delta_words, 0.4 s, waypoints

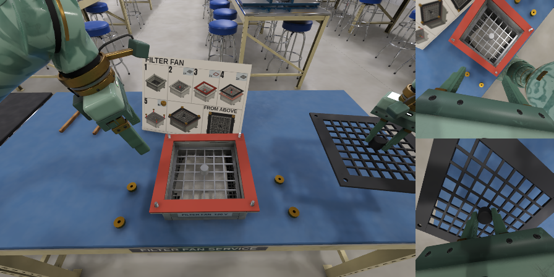R 455 357 331, 0 100 0, -63 0 78, 29. L -143 258 266, 22 97 11, 43 0 -90, 83. Base. Head 0 46. Camera 550, 0 72 69, 100 0 0

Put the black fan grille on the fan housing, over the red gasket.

R left 165 up 2 near 4 ccw 3 close 29 L left 1 tipaway 0 B500500500
